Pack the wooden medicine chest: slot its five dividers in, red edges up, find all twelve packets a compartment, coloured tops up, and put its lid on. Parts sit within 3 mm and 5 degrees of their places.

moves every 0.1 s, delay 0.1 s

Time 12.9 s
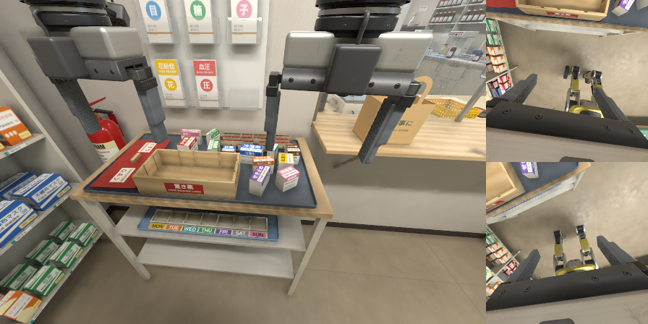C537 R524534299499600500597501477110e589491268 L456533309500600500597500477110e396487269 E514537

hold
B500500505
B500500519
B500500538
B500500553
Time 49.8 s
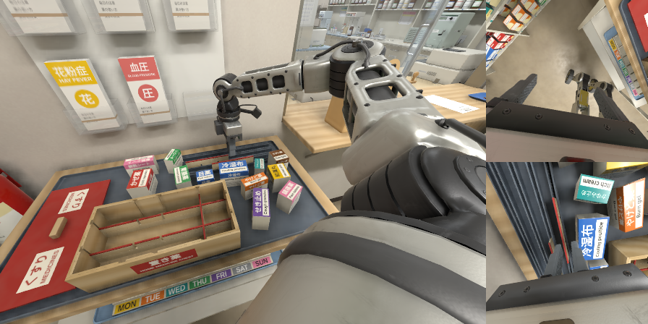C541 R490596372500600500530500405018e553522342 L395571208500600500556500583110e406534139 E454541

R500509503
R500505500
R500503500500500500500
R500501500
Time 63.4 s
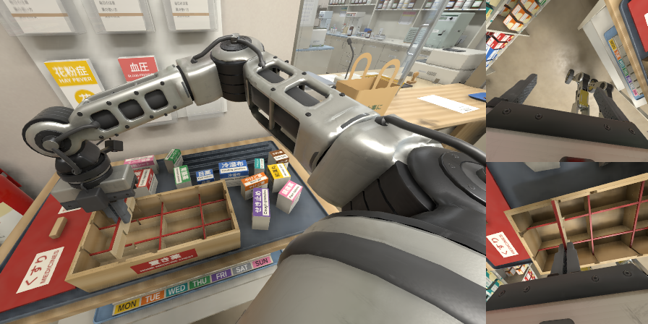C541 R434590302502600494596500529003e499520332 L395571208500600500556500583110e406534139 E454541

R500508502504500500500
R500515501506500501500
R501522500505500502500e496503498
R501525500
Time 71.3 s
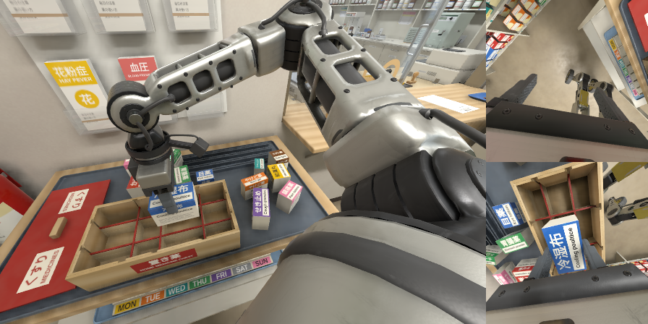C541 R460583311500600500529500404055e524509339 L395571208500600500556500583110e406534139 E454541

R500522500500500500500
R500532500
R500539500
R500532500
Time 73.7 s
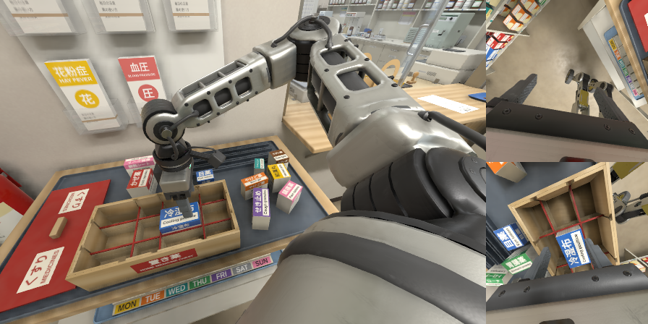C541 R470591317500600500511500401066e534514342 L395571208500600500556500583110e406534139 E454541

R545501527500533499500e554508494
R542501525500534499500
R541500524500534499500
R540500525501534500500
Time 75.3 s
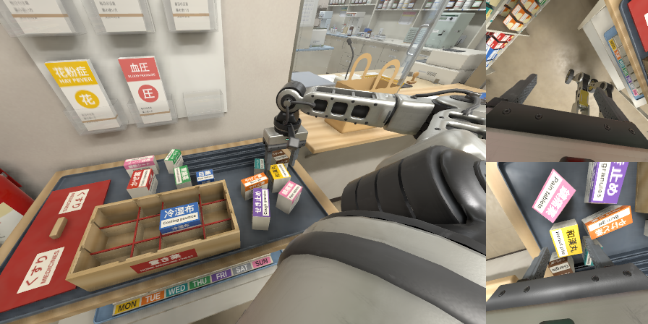C541 R529595353500600500402500478069e592538319 L395571208500600500556500583110e406535139 E454541

hold
hold
R500507500
R501515500500500501500
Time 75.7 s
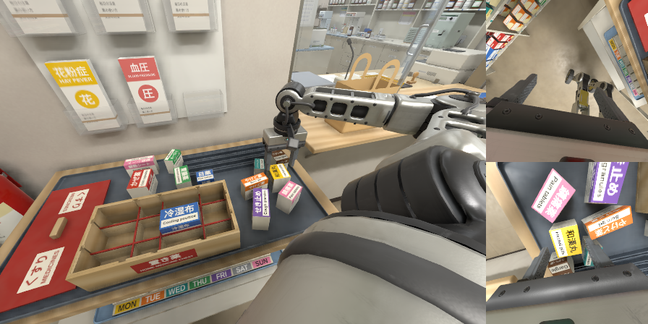C541 R529595353500600500403500478069e592538320 L395571208500600500556500583110e406535139 E454541

R501519500
R500518500501500500495
R500513500
R500506500500500500493
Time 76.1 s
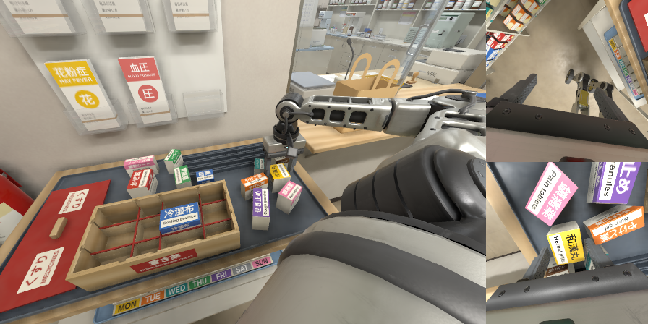C541 R529602353500600500403500478065e592538320 L395571208500600500556500583110e406535139 E454541

R500502500
R500501500500500500496
R500500500
R500498500500500500496
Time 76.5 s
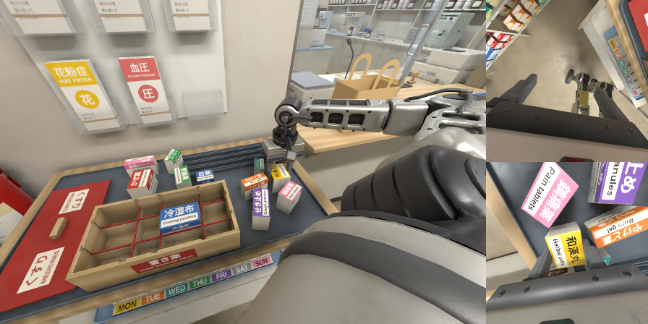C541 R529604353500600500403500477056e592538320 L395571208500600500556500583110e406535139 E454541

R500489500
R500477500
R500461500
R499449499500499500500
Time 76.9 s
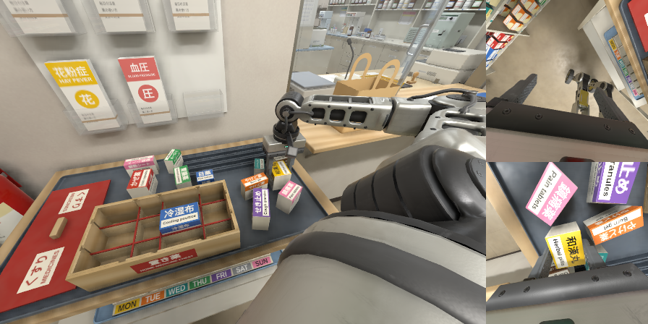C541 R529599353500600500403500478055e593538319 L395571208500600500556500583110e406535139 E454541

R496451497500492500500
R491462493500484500500
R479479484500475500500
R467493476499469500500
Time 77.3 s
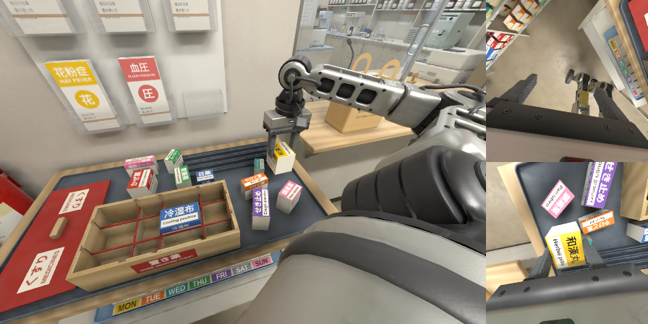C541 R527579352500600501406500466055e592537320 L395571208500600500556500583110e406535139 E454541

R463500474499466499500
R465500474500465500500
R467500475500464501500
R467500475499464500500
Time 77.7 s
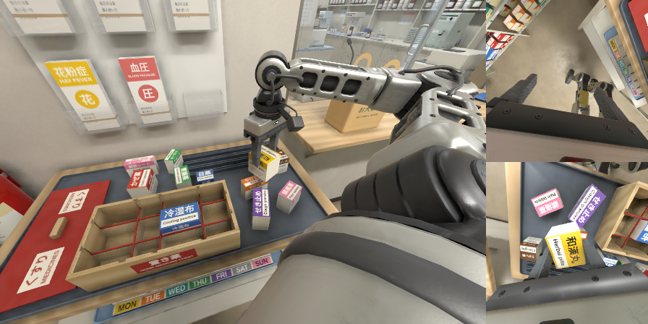C541 R513578341500600500433500425055e583531328 L395571208500600500556500583110e406535139 E454541

R466500475499464500500e469483518
R465500475500464501500e467480516
R464499473500464501500
R462500472500465500500
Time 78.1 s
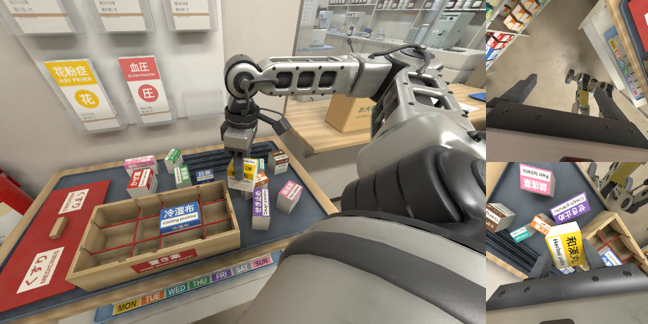C541 R498577330500600500482500402055e570523336 L395571208500600500556500583110e406534139 E454541

R463502473500472500500
R469504477499480500500
R482507486499489501500
R493509495500496501500
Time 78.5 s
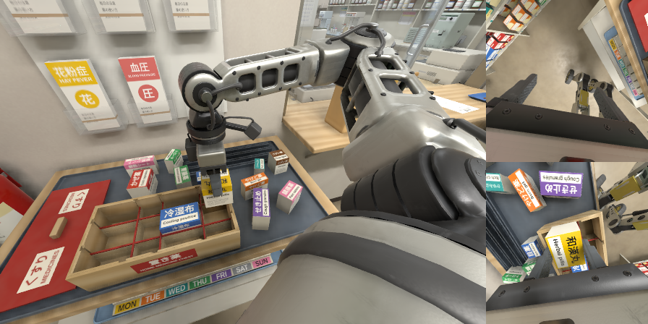C541 R483578319501600500525500403055e551517341 L395571208500600500556500583110e406534139 E454541

R499507500
R500504501
hold
hold
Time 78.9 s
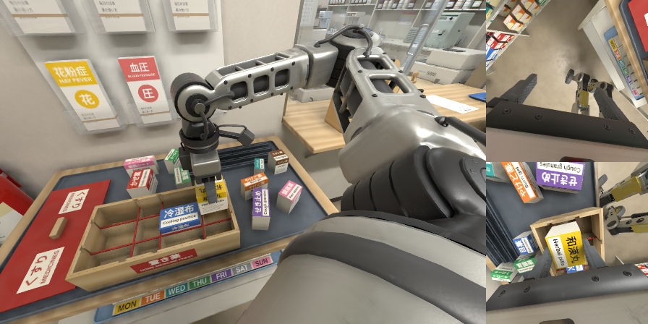C541 R481581317500600500529500404055e548518342 L395571208500600500556500583110e406535139 E454541

R500500500
hold
R500501500
R500505500
R501511500e499500500
R501517501
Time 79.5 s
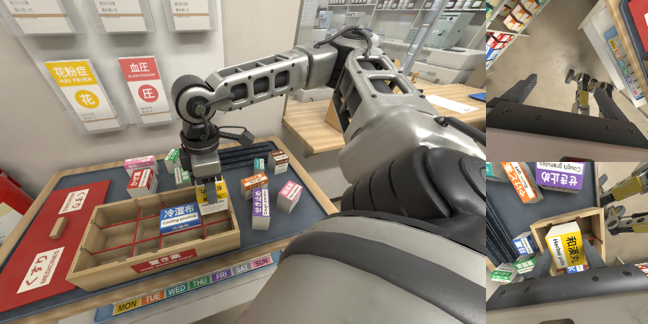C541 R481582317500600500528500404055e548518342 L395571208500600500556500583110e406535139 E454541

R501522501
R501532500
R501538500
R500532500
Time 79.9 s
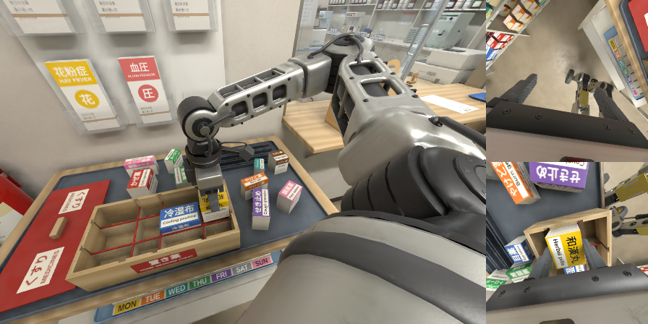C541 R481593317500600500529500404055e547521343 L395571208500600500556500583110e406535139 E454541

R499520500500500500500
R500509500
hold
hold
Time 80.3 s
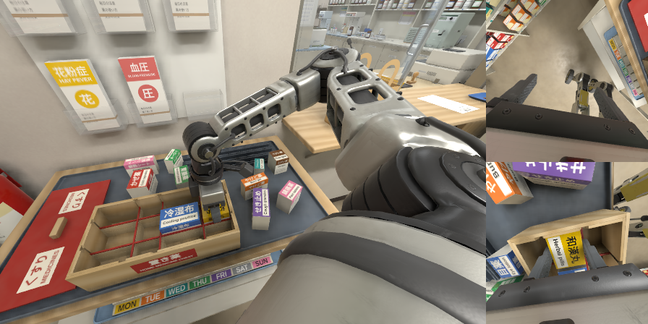C541 R481602318500600500528500404056e545526343 L395571208500600500556500583110e406535139 E454541

R500500500
hold
hold
hold
R500500500500500500511
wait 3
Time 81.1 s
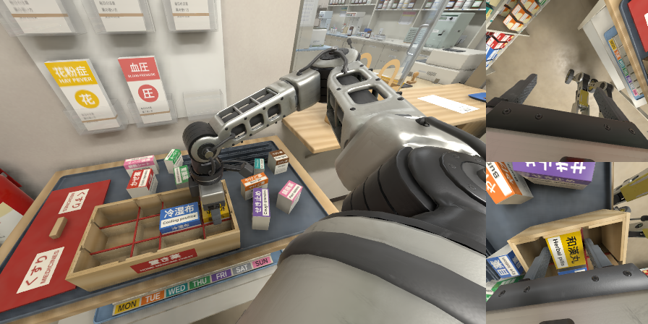C541 R481602317500600500528500404066e545525343 L395571208500600500556500583110e406535139 E454541

R500496500
R500486500
R504477504
R513473513
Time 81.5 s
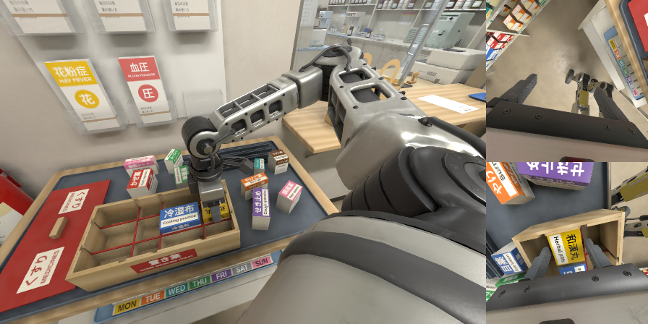C541 R481598318500600500528500404066e546525343 L395571208500600500556500583110e406535139 E454541

R524477526500499500500
R535488539500498500500
R542497547500498500503
R545501549500498499500
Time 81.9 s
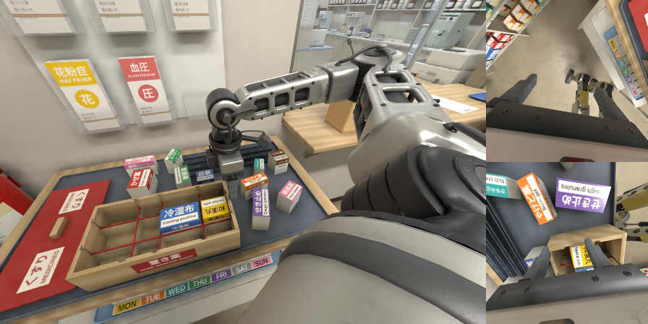C541 R493591331500600500530500405066e561525340 L395571208500600500556500583110e406535139 E454541

R545501550500497499500
R545500550500497500500
R545500550500497500500
R545501550
